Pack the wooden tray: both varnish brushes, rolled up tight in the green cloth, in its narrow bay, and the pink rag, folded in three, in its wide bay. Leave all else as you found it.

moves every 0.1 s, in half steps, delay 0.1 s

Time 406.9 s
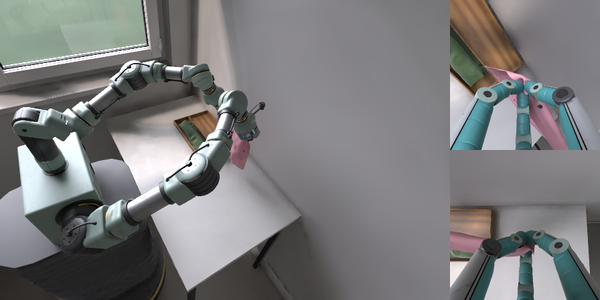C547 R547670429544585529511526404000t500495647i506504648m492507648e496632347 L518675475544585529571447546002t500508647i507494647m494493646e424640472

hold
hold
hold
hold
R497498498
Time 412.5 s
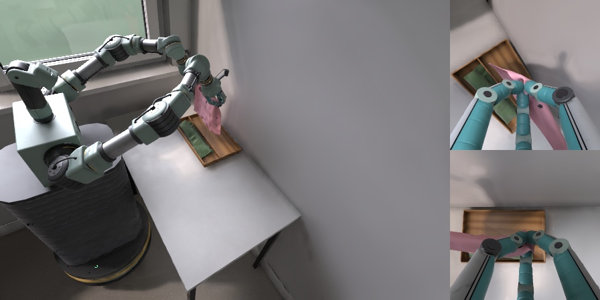C547 R515670482545585529511526404000t500495647i506504648m492507648e463633400 L485675527544585529571447546002t500508647i507494647m494493646e391640525

R522514506503500495500 L525516508503500495500
R535522512505500491500 L538526514505500491500
R541524513505500491500 L544530515505500491500
R543524514506500490500 L546530516508500491500
R541526513506500490500 L546530516506500490500
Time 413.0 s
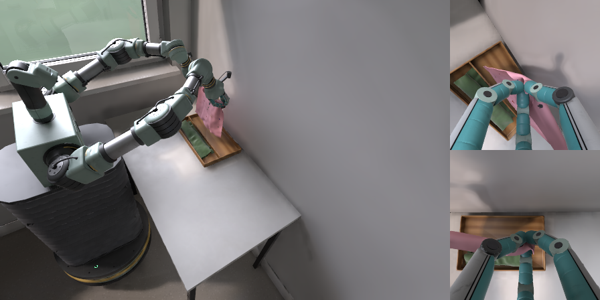C547 R520674484548582530512528405000t500495647i506504648m492507648e465636401 L491679529548583530569444545002t500508647i507494647m494493646e395644523

R541524513507500488500 L547530515507500488500
R541526513506500490500 L546530516506500490500
R538522514508500491500 L543528514506500490500
R533520511507500493500 L538524514507500493500
R522512506 L523514509
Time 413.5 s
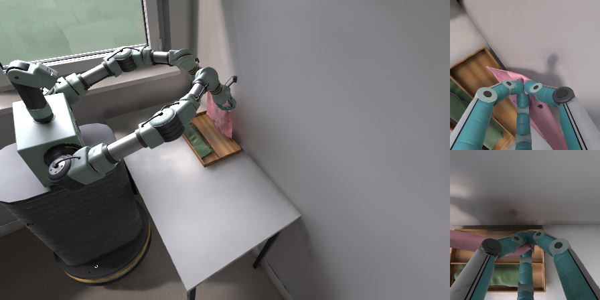C547 R530680488553578534514531406000t500495647i506504648m492507648e467643404 L502686533553578534565437542002t500508647i507494647m494493646e401651520

R508504502502500497500 L510506503
hold
hold
hold
hold
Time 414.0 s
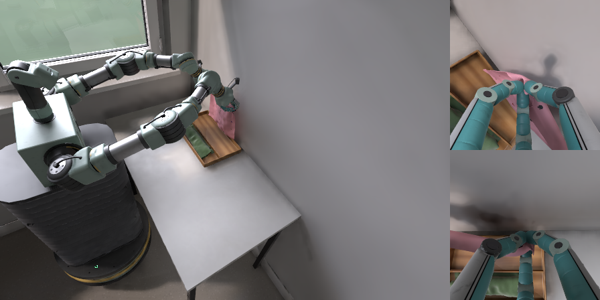C547 R533681489555575536515533407000t500495647i506504648m492507648e468645405 L506688535555576536564435541002t500508647i507494647m494493646e403654518

hold
hold
hold
hold
hold
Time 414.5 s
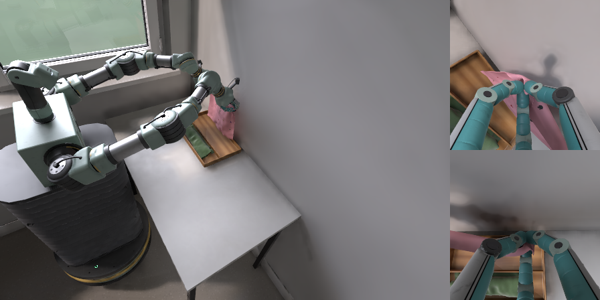C547 R533681489555575536515533407000t500495647i506504648m492507648e468645405 L506688535555576536564435541002t500508647i507494647m494493646e403654518

hold
hold
hold
hold
hold
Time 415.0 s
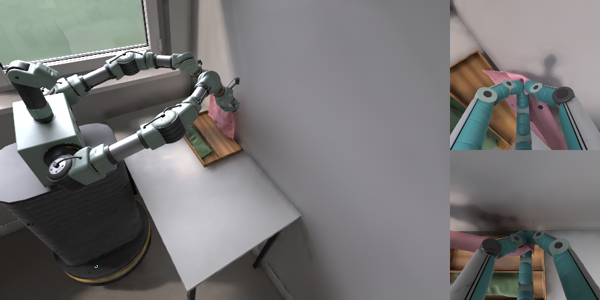C547 R533681489555575536515533407000t500495647i506504648m492507648e468645405 L506688535555576536564435541002t500508647i507494647m494493646e403654518

hold
hold
R500512500 L499512502
R503526502 L501526503
R505538503499500502500 L502538504
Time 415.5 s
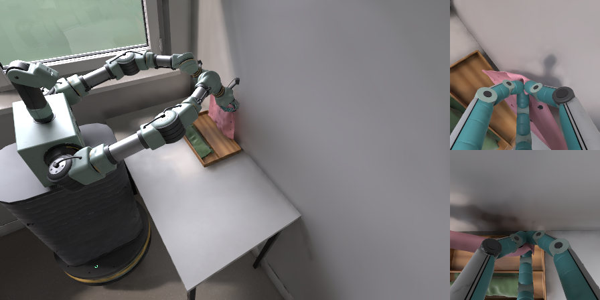C547 R533682489555575536515533407000t500495647i506504648m492507648e468645405 L506689535555576536564435541002t500508647i507494647m494493646e403654518

R503538502 L501538503499500502500
R498534499498500503500 L498534499498500503500
R491532495497500505500 L491530495495500504500
R483530490496500507500 L481530489496500507500
R475528483493500507500 L469528481495500509500
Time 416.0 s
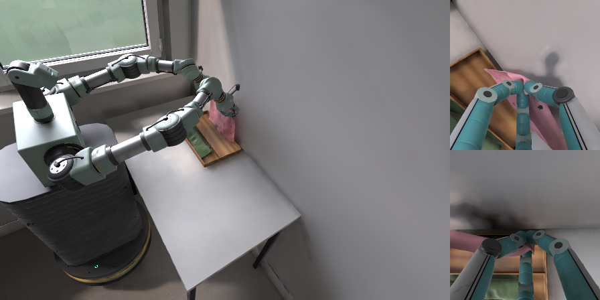C547 R534691489553577534514532406000t500495647i506504648m492507648e469649406 L506697535553577534565437542002t500508647i507494647m494493646e404658519

R468528480492500509500 L461530476494500510500
R462530477493500512500 L456530473491500511500
R459536475494500510500 L456536473492500509500
R460542473495500509500 L456540473494500510500
R460546473496500507500 L460546473
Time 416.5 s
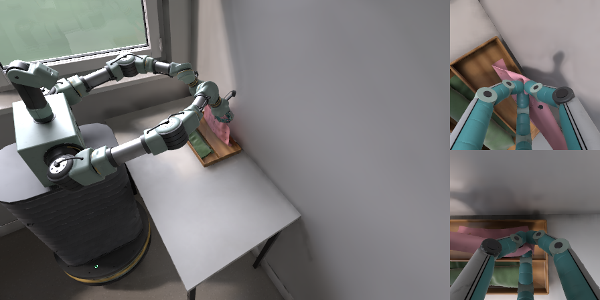C547 R527698485548583530512528405000t500495647i506504648m492507648e471650402 L498705530548583530569444545002t500508647i507494647m494493646e400660524

R462548474496500507500 L461548476496500507500
R465550476 L464552478497500505500
R471552482498500503500 L469552481497500505500
R493552496500500500500 L490548494499500502500
R514550511502500497500 L509544508501500498500
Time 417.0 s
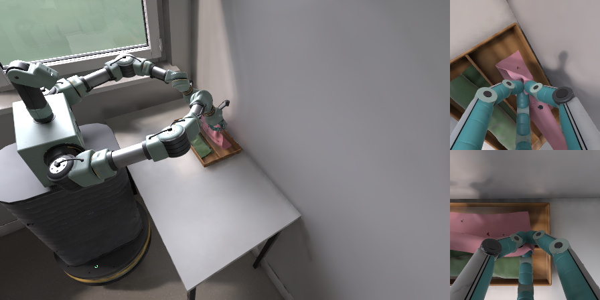C547 R520708480545585529511527404000t500495647i506504648m492507648e473652396 L491715525544585529572447546002t500508647i507494647m494493646e397663528

R534546521504500493500 L525540517502500497500
R538546526505500491500 L530538520503500495500
R538544526505500491500 L530536520503500495500
R537544525505500491500 L530536520503500495500
R537544525505500491500 L530536520503500495500
